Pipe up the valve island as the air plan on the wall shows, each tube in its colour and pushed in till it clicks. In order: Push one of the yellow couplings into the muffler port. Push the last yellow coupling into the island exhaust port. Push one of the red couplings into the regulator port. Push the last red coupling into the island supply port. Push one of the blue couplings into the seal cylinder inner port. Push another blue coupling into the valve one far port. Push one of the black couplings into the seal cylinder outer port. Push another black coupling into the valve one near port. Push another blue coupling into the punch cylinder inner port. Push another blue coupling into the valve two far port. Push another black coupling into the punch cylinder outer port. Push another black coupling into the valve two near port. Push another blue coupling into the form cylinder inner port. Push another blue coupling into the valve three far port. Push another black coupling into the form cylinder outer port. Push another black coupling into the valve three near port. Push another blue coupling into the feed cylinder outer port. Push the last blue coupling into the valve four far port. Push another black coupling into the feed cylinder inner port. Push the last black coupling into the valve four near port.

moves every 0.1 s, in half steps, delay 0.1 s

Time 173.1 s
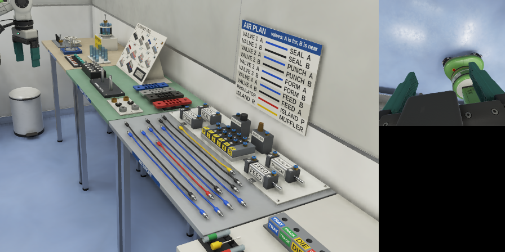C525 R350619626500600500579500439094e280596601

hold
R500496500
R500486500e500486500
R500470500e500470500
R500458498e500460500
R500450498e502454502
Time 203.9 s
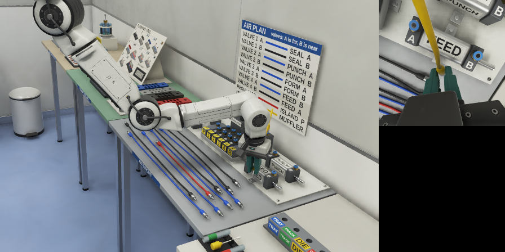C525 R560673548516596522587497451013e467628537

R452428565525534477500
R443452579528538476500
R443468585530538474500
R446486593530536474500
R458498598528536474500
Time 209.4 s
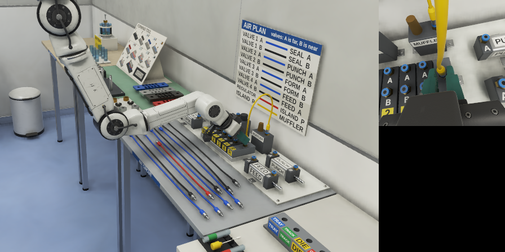C525 R560674594564568535547500412020e441641550

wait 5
R500502498
hold
hold
hold
R481486491
R461472480498498500500
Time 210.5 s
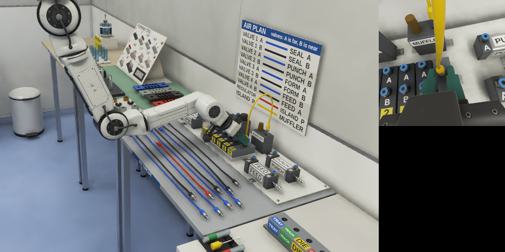C525 R560674594564568535547500412020e441641550

R436460462490492503500
R423454449482486505500
R418456439471480508500
R424466433463474512500
R440476434459468514500
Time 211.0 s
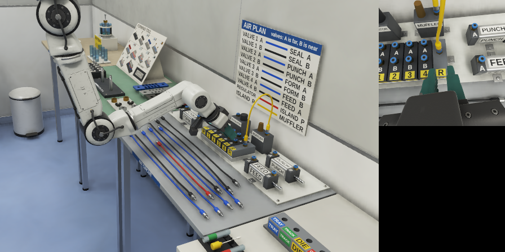C525 R541663582558576530557489419020e429645545

R454486439457468513500
R463494444457468513500
R469500446457468513500
R475504446457468513500
R477506449457468513500
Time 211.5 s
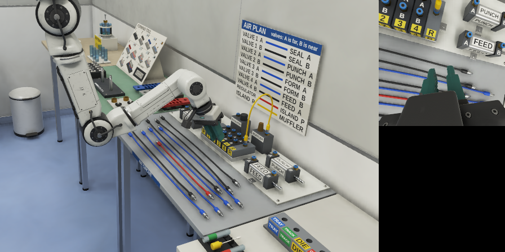C525 R531661568543589515578472443020e431645545

R479510451457470513500
R479514453457470513500
R481520453457468513500
R481522453459468514500
R481526455459470514500
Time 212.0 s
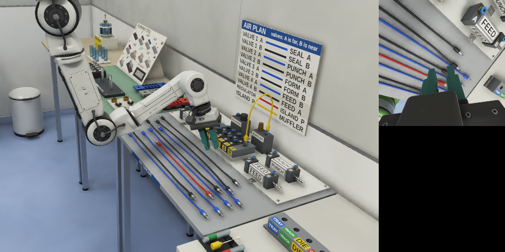C525 R525664554531594489593467481020e433644545

R481528457457470513500
R484530459457470511500
R486530459459470512500
R486532461459468512500
R490532463459470512500
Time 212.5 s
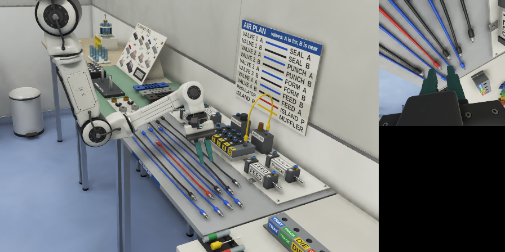C525 R520672542527587460596480522020e427645544

R494530470463472512500
R500524474469476508500
R501518482476482507500
R501514488484488505500
R502506494492494502500
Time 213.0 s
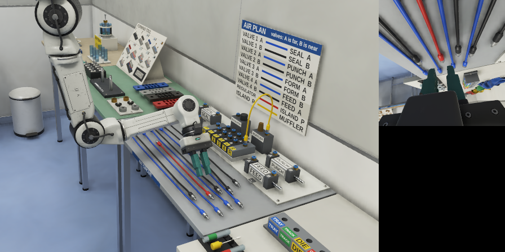C525 R520679535531576443589497545020e423646544

hold
hold
hold
R504504492
R509510483
R514516475
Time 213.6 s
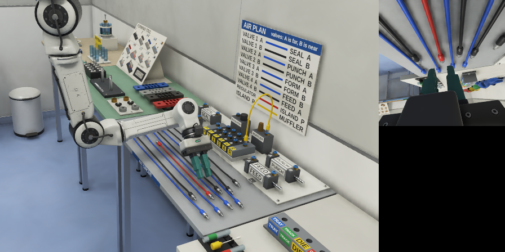C525 R521680534532575441588500547020e423646544

R516522471
R516526471
R514528475
R509526483
R505522490
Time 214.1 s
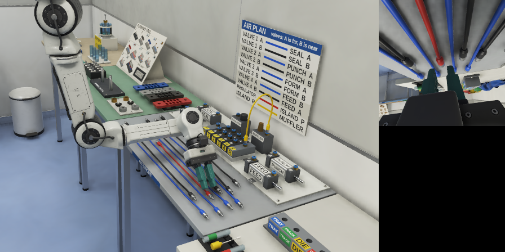C525 R524687527531575441588500547020e425646543

R502518494
R502514498
R500508498
R500506500500500500500
R500506500500500500480
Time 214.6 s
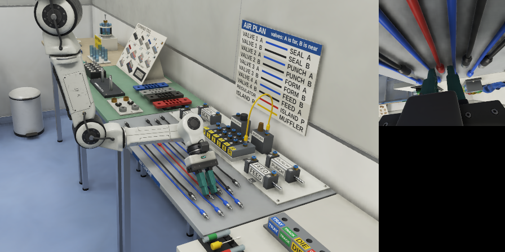C525 R525690526532574441588500547020e425646543

hold
hold
hold
hold
R500506500
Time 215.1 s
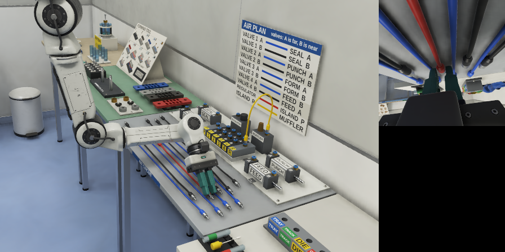C525 R525690526531574440588501547013e426646543

hold
hold
hold
hold
hold
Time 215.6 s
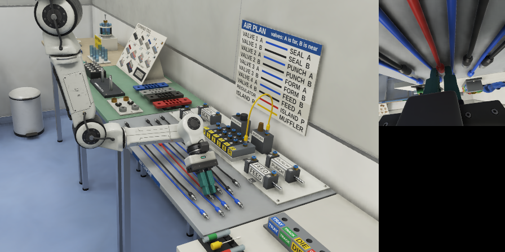C525 R525690526531574440588500547012e425646543

hold
R500484504508502496500
R500460508515502491500
R497440512525502483500
R493432518534504476500
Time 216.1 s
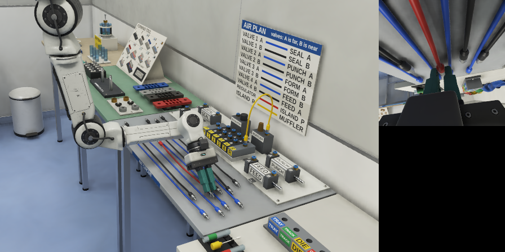C525 R525684527534577446589493546012e422646542

R495430524540506472500
R494434526544506473500
R494438528544506473500
R494438534544506471500
R494438540546508471500
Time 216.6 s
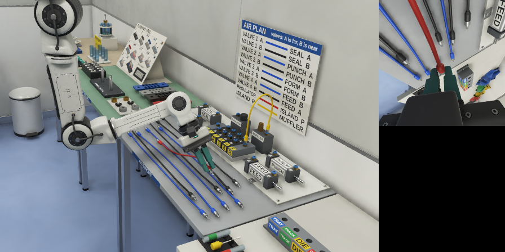C525 R523667533552581474584456531012e413647541

R491436544546508473500e467500508
R489434551544510475500
R484434563546512475500
R479432577546512475500
R473434587544514475500
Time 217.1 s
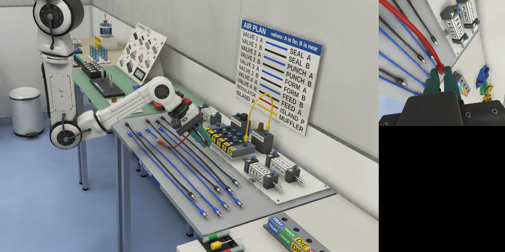C525 R520649548570571500571430499012e404647543

R468436594544516475500
R464434596544518475500
R464428598544520475500
R466422598541520476500
R476414595543518481500
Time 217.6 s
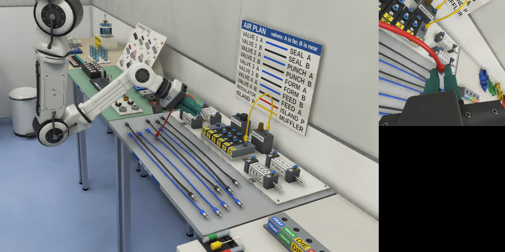C525 R511631573586550511550424459012e393646544

R492410592543516487500
R514428599542512495500
R531450610540508500500
R543476617536506506500
R549494621532502508500e629482520
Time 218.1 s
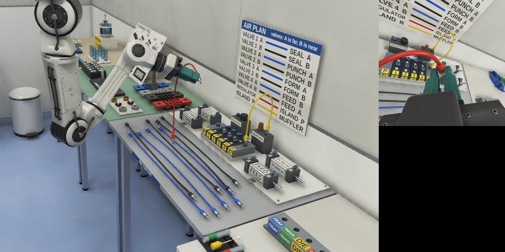C525 R513613600591539517538442428012e420646548

R553510621529500510500
R555520616527498512500
R555528616527498514500
R555538612527498514500
R558550606525498516500
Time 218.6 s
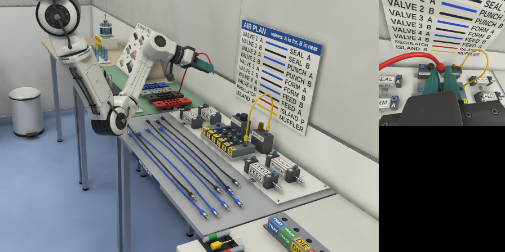C525 R527617631587542526541465416012e446638556

R558564596523498517500e552468533
R560584572519498519500e541474524
R559602548515498523500e529480518
R561612520510498529500e523482509
R562614496506500532500e526482506
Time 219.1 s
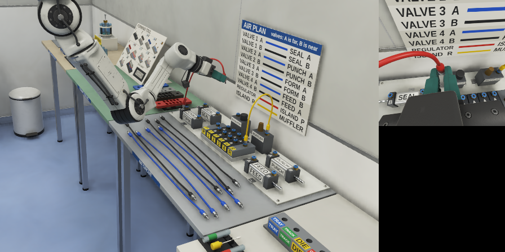C525 R543638651579551534546487412012e456631563

R559602484504500532500e530480504
R553584485502498528500
R543560493501500518500
R530542500501500510500
R514522501
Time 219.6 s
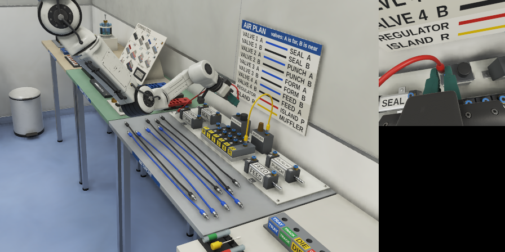C525 R556658649567566535547499412012e462626565

hold
hold
hold
R500500500
R500504500
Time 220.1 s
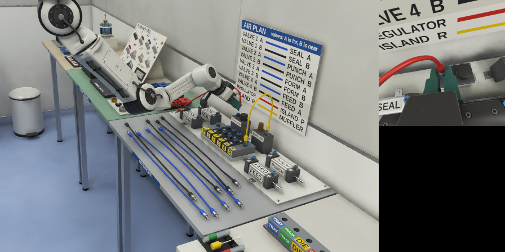C525 R558661649565567535547500412012e464625566

R500510498504500496500
R500512498504500494500
R500512498
R500508500
R498508500
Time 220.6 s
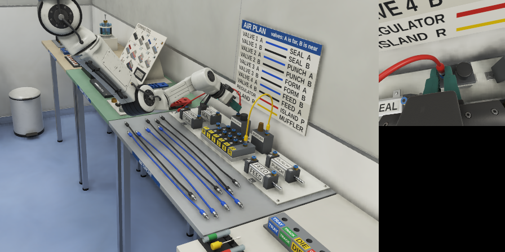C525 R558664649567564537547501412012e462627565

R498508500
R498510500
R498510500
hold
hold
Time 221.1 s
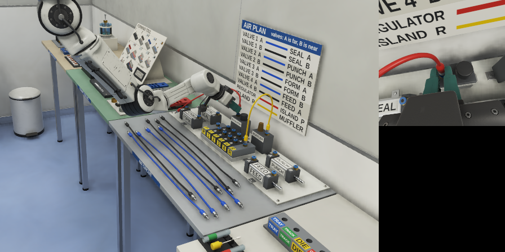C525 R558665649568564537547500412012e462627565

R498508498500500500500
R498508500502500496500
R498514498
R496520498500500502500
R496524498498500506500
R496526498
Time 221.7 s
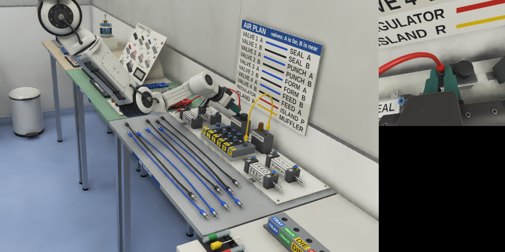C525 R558666649570561538547500412012e461628565

R494532498496500508500
R494534498
R494538496
R494542496495500510500
R494538496
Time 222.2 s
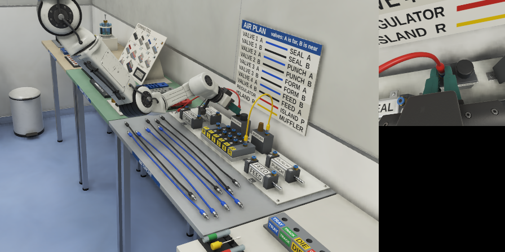C525 R558667649570561538548500412012e460628565

R494540496
hold
hold
R496528498496500508500
R498516498498500506500
R500508500498500504500
